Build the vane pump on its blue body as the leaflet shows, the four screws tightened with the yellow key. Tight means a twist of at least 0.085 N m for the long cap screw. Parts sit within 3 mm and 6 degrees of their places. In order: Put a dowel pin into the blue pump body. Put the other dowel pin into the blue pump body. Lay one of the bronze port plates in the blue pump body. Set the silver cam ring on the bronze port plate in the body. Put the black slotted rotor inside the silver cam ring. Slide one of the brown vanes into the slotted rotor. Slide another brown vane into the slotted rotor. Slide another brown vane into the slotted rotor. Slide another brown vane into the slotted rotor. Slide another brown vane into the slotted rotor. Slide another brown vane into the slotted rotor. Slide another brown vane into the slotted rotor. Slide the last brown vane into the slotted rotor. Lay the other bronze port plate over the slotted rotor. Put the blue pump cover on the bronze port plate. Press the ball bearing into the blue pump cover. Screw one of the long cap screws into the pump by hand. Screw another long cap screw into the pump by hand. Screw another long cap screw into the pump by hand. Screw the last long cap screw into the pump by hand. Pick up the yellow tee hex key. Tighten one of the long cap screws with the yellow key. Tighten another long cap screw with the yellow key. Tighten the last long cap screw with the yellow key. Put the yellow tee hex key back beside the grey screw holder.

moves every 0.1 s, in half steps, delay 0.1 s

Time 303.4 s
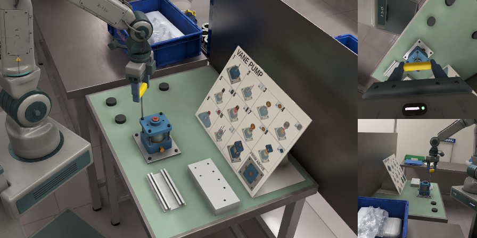C540 R474710528500600499531501595069e405601505

hold
hold
R500500500499546498500
R500500500499594498500
R500500500501614497500
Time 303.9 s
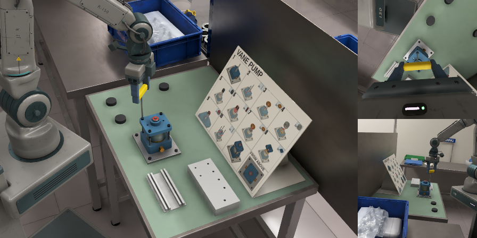C540 R474711528501600498551501586069e405601505

R500500500499614498500
R500500500500614500500
R502500499500614500500
R500500500499614498500
R500500500499614498500
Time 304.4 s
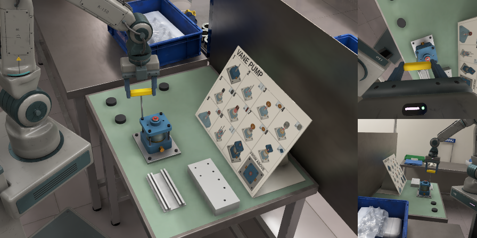C540 R474711528500600499600500499069e405601505

R499500498499614498500
R499500498499614498500
R500500500499614498500
R500500500499614498500
R501500497500616500500
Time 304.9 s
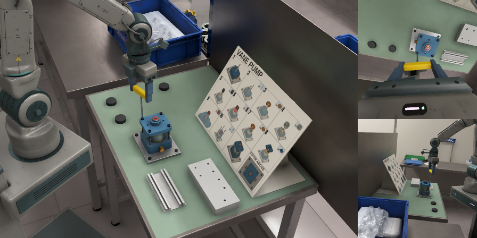C540 R474711528501600499558499419069e405601505

R501500497500612500500
R499500498499592498500
R500500500497566499500
R500500500498544501500
R500500500500480500500
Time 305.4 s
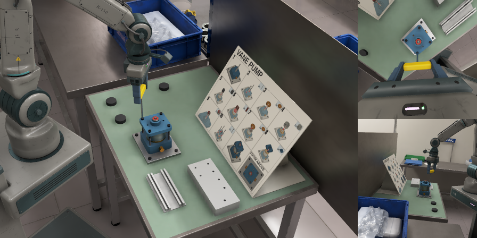C540 R474711528501600499472499404069e405601505

hold
hold
hold
hold
R500500500500506500500
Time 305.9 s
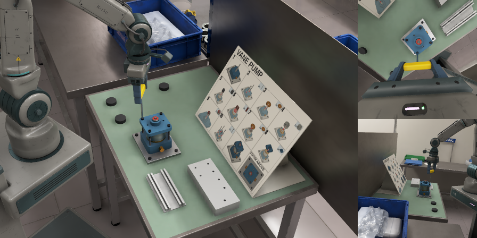C540 R474711528501600499484500401069e405601505

R500498500500510500500
R500490500500508500500
R500482500500500500500
R502472499500472500500
R504464498500442500500
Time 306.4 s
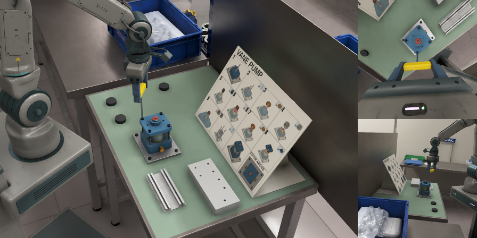C540 R474708528501600499481499402069e403601503

R513470494501414502500
R524480490501398502500
R534492487500390500500
R536496486500386500500
R536500486500386500500
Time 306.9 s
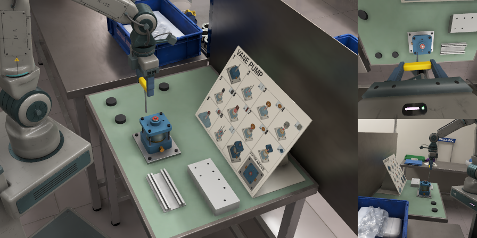C540 R478703526501600500554500416069e404601503

R536500486500386500500
R536500486500386500500
R536500486499386498500
R536500486499386498500
R534500487500390500500
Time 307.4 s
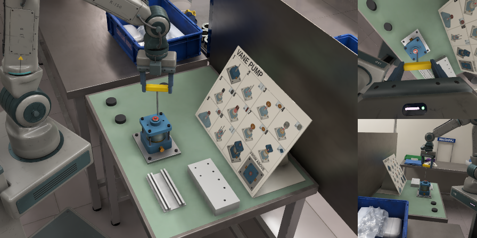C540 R488703522501600500600499504069e411602508

R530500489500402500500
R526502489500420500500
R516502493500450500500
R509504496500476500500
hold
